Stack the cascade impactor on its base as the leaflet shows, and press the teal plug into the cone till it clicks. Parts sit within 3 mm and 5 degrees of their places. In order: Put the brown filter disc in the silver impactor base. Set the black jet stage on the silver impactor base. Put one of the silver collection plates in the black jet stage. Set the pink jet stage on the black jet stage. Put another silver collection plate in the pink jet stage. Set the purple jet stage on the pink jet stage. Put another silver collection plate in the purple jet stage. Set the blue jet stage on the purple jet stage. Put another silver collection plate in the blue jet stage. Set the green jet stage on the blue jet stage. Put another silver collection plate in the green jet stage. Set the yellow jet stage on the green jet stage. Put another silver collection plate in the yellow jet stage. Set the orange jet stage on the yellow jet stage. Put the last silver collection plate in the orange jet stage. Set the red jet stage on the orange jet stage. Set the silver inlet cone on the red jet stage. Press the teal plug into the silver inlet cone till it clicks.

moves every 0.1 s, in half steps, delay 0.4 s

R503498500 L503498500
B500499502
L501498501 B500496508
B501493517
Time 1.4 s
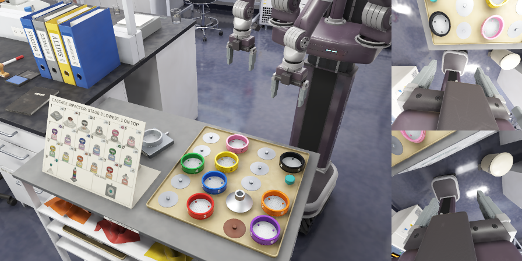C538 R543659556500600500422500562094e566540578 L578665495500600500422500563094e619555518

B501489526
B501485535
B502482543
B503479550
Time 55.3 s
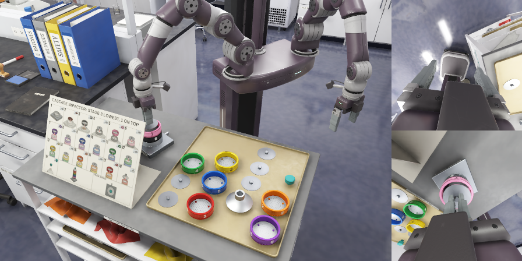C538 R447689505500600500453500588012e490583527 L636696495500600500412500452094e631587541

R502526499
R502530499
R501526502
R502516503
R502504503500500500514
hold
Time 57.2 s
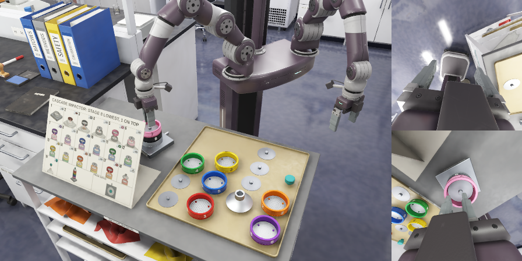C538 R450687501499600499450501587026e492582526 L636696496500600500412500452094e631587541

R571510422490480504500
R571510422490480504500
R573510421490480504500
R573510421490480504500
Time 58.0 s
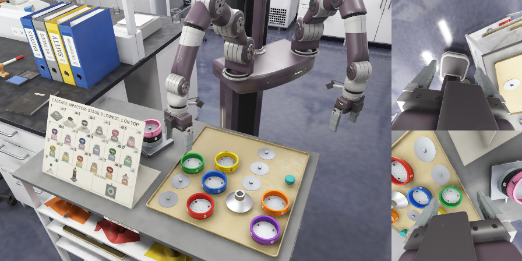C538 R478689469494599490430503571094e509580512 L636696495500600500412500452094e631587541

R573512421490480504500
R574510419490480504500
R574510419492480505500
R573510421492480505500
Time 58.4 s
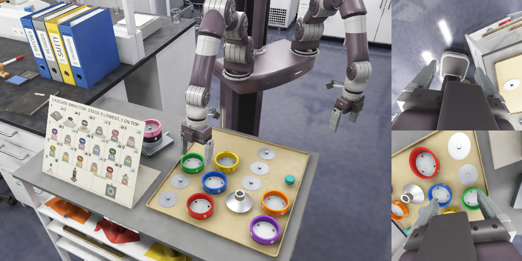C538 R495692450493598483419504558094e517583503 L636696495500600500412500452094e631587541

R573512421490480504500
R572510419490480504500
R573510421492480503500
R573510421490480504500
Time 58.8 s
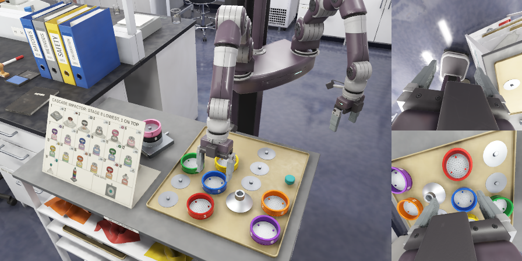C538 R508694435492597478412504548094e525589494 L636696495500600500412500452094e631587541

R572510419490480504500
R573512421490480504500
R572516423490480504500
R565520430490482504500
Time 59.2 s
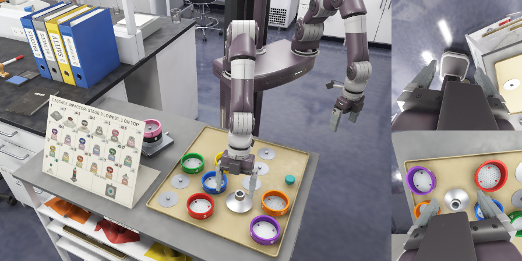C538 R526697415493596472405503532094e534597486 L636696495500600500412500452094e631587541

R546526449494488502500
R527526471496494500500
R512516490496496500500
R504504500
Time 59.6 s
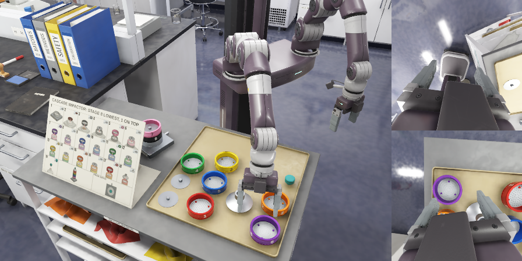C538 R539699400494594466402501520094e542610479 L636696495500600500412500452094e631587542

hold
hold
hold
R495512503
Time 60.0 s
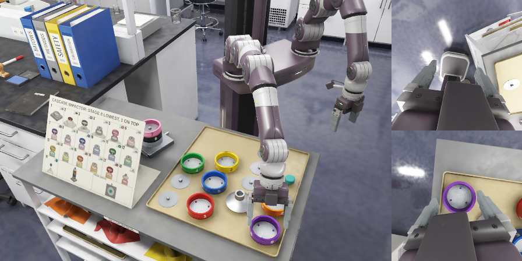C538 R546705392495593463401500514094e545621476 L636696495500600501412500452094e631586542

R492526505
R494536506
R499534506
R500520504
hold
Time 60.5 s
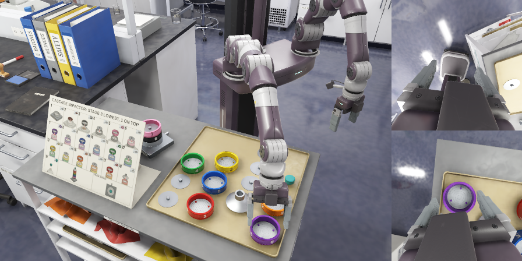C538 R545706392495593463401500514094e545621476 L636696495500600501412500452094e631587542

hold
hold
R501498502500500500487
hold
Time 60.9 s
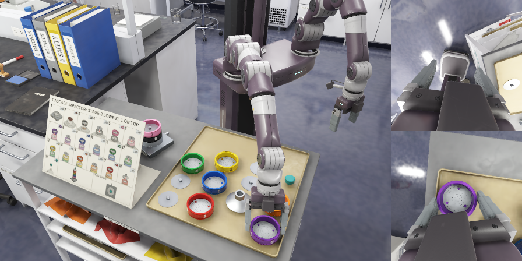C538 R545713393495593463401500514094e545626475 L636696495500600501412500452094e631587542

hold
hold
hold
hold
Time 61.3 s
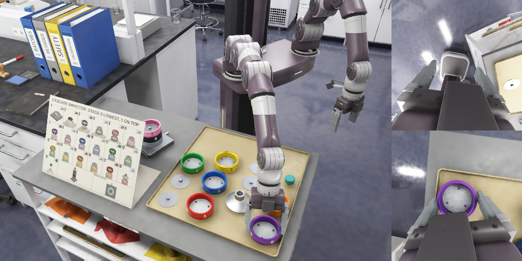C538 R545713393495593463401500514094e545626475 L636696495500600501412500452094e631587542

R500494504
R499480503
R501460502
R501436502
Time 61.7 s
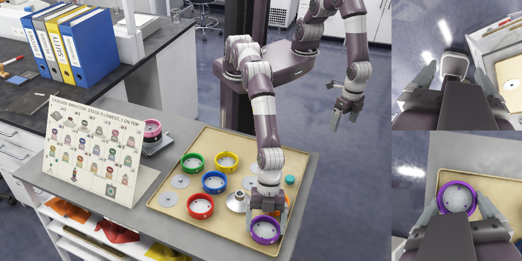C538 R545713393495593463401500514089e545626475 L636696495500600501412500452094e631587542

R502426503
R499446503
hold
hold
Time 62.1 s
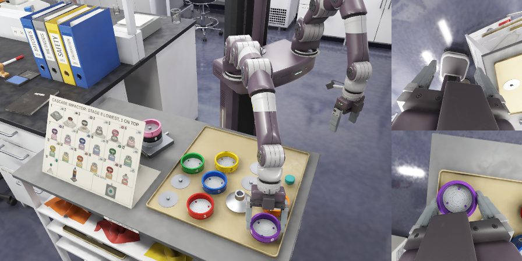C538 R545708393495593463401500514089e545623476 L636696495500600501412500452094e631587542

hold
R495472510498502501500
R486452523498506501500
R463448547500510500500
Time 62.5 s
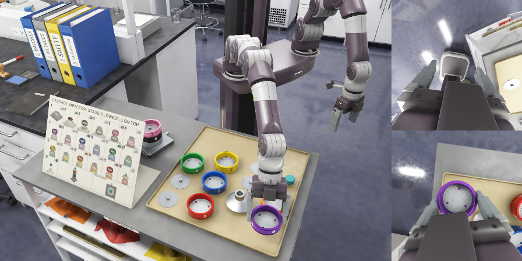C538 R544700393495593463401500514089e544617477 L636696495500600501412500452094e631586542

R442460570502516499500
R429470583500520500500
R427480587500520500500
R428484588503520501500
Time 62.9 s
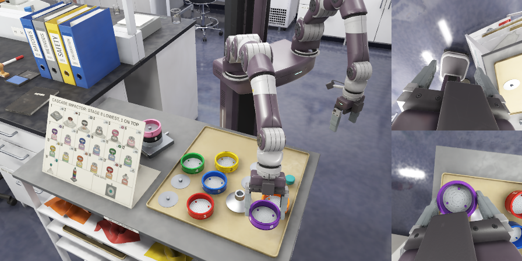C538 R542695396494593463401500517089e544612479 L636696495500600501412500452094e631586542

R428484588503520501500
R427484587500520500500
R427486587500522500500
R425486588503522501500e468462535 Le499504498
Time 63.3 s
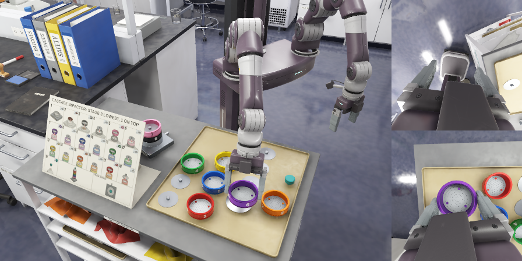C538 R527691412489592463405501530089e538596487 L636696495500600501412500452094e631587542

R428484588503520501500
R427484587500520500500
R428486588500522500500
R428486588500522500500
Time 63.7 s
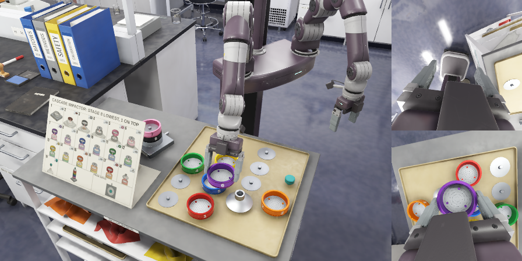C538 R511688430484593466410501544089e531586496 L636696495500600501412500452094e631587541

R427486587501522502500
R427486587503522501500
R427486587503522501500
R425484588500520500500
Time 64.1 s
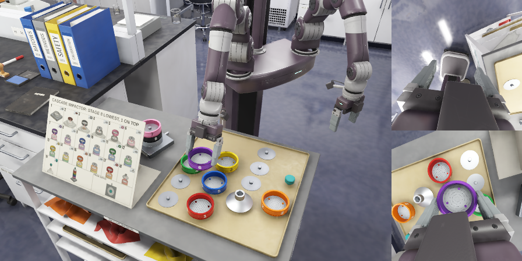C538 R496686448479593469418501557089e524579505 L636696495500600501412500452094e631587542

R425484588500520500500
R425484588501522502500
R424484586501522502500
R424484589501522502500
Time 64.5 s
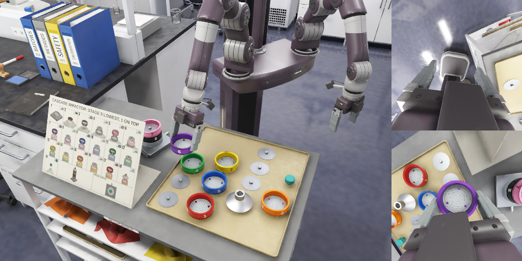C538 R480684466475593473428501569089e517575515 L636696495500600501412500452094e631587542

R424486589501522502500
R425488588501522502500
R429494583501520502500
R448506564501514502500
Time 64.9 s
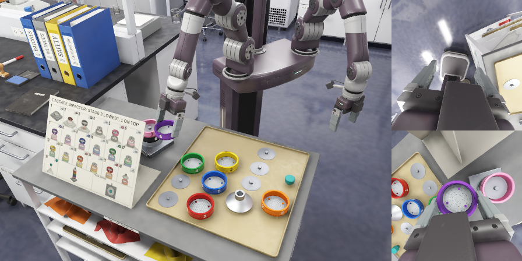C538 R465682484471593477439501579089e510572524 L636696495500600501412500452094e631587541

R469516541501508502500
R487512520
R495502508500502500500
R500496504
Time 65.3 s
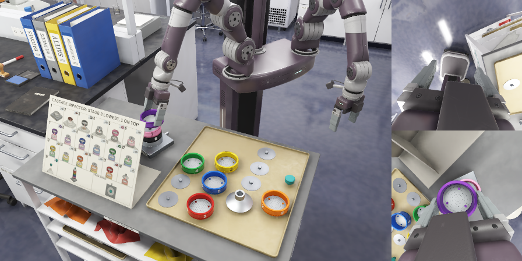C538 R450682501468593481451500587089e504571531 L636696495500600501412500452094e631587541

hold
hold
hold
R501512502
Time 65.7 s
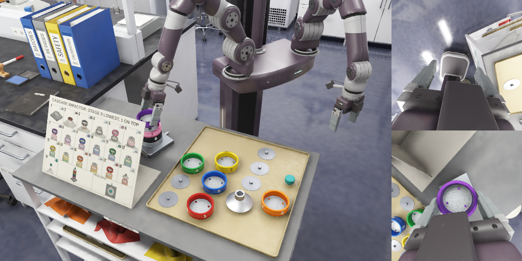C538 R447685504467593483453500588089e500573532 L636696495500600501412500452094e631587541

R499526503
R500528504
R502518503
R502508503
R502502503500500500514
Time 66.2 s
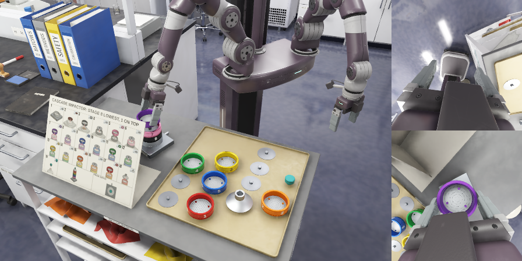C538 R447685504467593483453500588089e499574532 L636696495500600501412500452094e631587541

hold
hold
hold
hold
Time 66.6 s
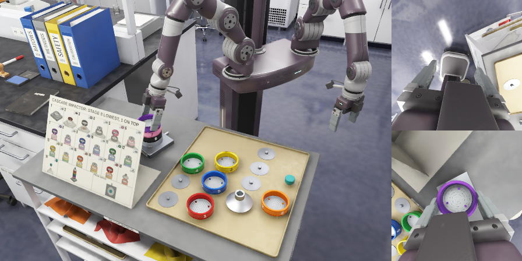C538 R447691504467593483453500588089e496577530 L636696495500600501412500452094e631587541

hold
R500474504
R499446503
R504418500
R514404491502496499460
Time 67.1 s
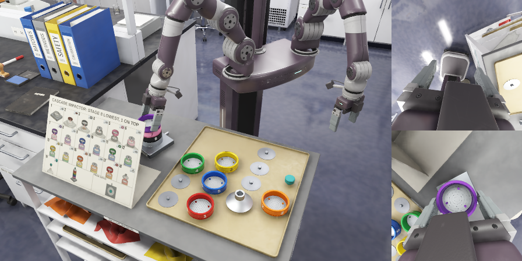C538 R447691505467593483453500588094e496577530 L636696495500600500412500452094e631587541

R537412476505490497460
R562432460507482496460
R581466448507478493476
R589498443509474492500
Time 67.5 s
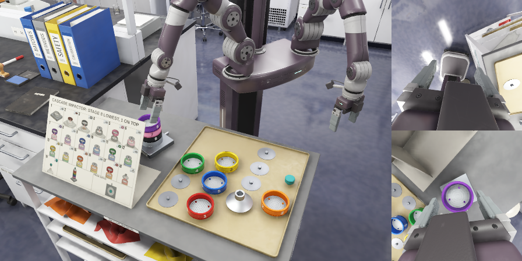C538 R447678504467593483453500588094e502572534 L636696495500600501412500452094e631587541

R591522442509474492500
R592536444509474492500
R592540444507474493500
R593540445506474491500
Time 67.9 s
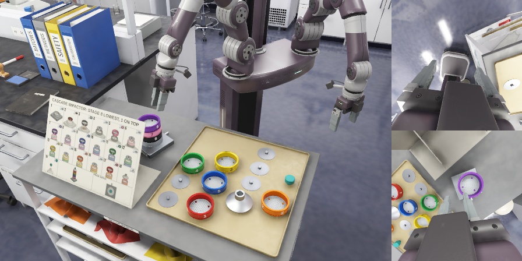C538 R461667495472595484442497581030e515565536 L636696495500600500412500452094e631587541

R593540445506476491500
R592542446506474491500
R592542447506474491500
R592542446507476493500
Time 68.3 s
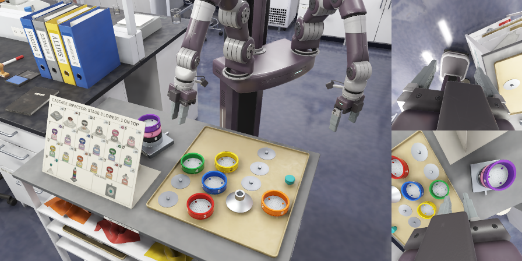C538 R480675483479597486428494569030e519566528 L636696495500600500412500452094e631587541

R592542447507476493500
R592542447506474491500
R590542448506474491500
R590542448507474493500
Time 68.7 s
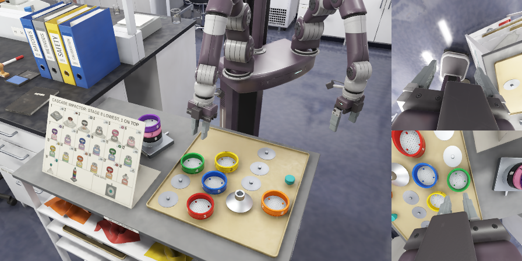C538 R499684471487598489416495555030e523571516 L636696495500600500412500452094e631587541

R590540448507474493500
R590540448506476491500
R587544450506476491500
R577548453507478493500
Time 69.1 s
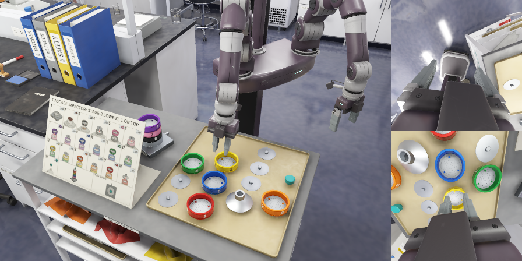C538 R518693459493600494408496538030e529578503 L636696495500600500412500452094e631587542

R556544469504486495500
R533538484500492496500
R514522496498496497500
R504506500499498498500
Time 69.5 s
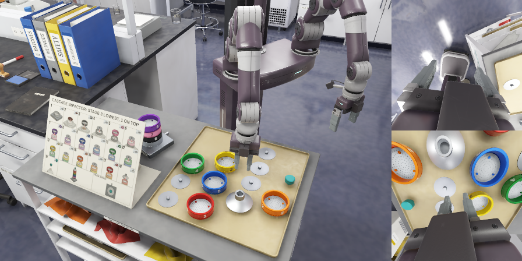C538 R536702448498600499402498521030e538589492 L636696495500600500412500452094e631587542

hold
hold
hold
R502512503
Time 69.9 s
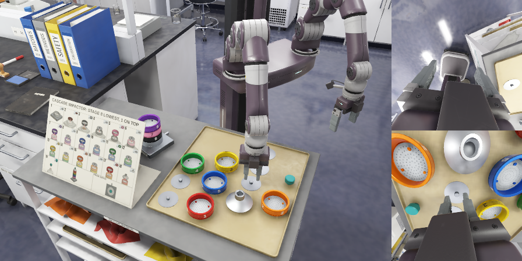C538 R542709444500600501401500516030e542597486 L636696495500600500412500452094e631587542

R500526504
R499530503
R501524502
R501514502
hold
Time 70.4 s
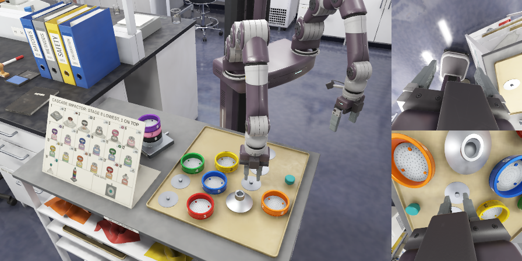C538 R542710444500600501401500516030e542598486 L636696495500600501412500452094e631587542

hold
R501496502500500500476
hold
hold
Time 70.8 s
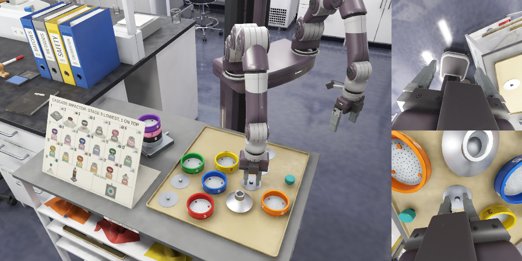C538 R542716444500600501401500516030e542602483 L636696495500600501412500452094e631587542

R500498504
R500496504
R501480502
R500462500
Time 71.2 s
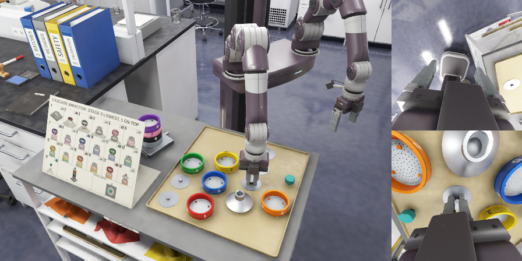C538 R542716444500600501401500516012e542602483 L636696495500600501412500452094e631587542

R501442502
R501434502
R499454503
R499482503
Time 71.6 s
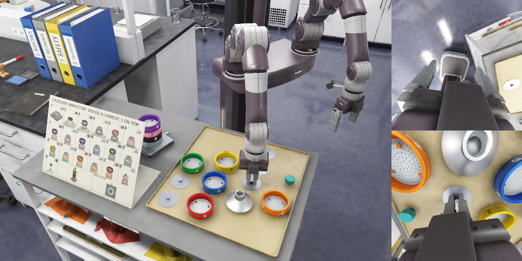C538 R542715444501600501401500516012e542601484 L636696495500600501412500452094e631587542

hold
hold
R494478506498502501500
R484458512498504501500
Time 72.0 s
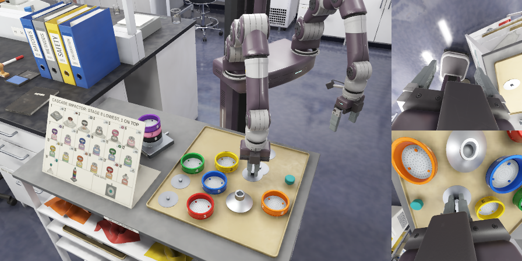C538 R542703444501600501401500515012e542593488 L636696495500600501412500452094e631587542

R459452529500512500500
R434458545502518499500
R421468555502522499500
R416476558501524502500
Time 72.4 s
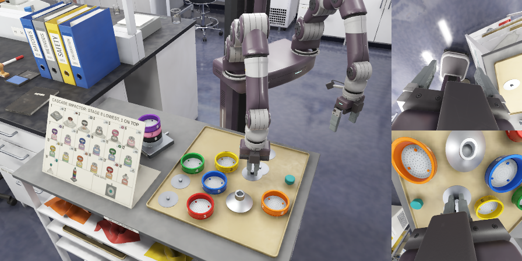C538 R542702444500600500401500516012e541592489 L636696495500600501412500452094e631587542

R415480556501524502500
R414480559501524502500
R414480559501524502500
R414482559501524502500
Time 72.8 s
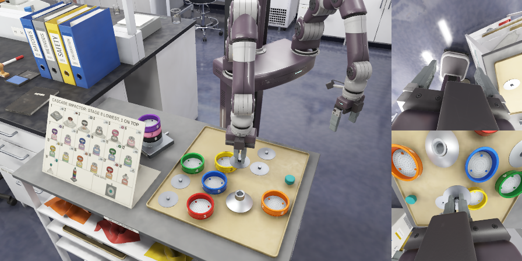C538 R529694452501600500404501528012e534584497 L636696495500600501412500452094e631587542

R413482557501524502500
R413482557501526502500
R413482557502526503500
R413482557502524503500
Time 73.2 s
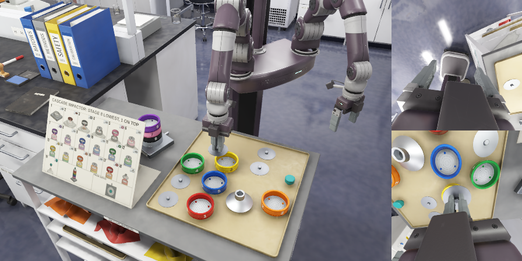C538 R511690464501600500410501544012e524578505 L636696495500600501412500452094e631587542

R413482557501524502500
R413482557501524502500
R413482557501524502500
R413482557503524501500
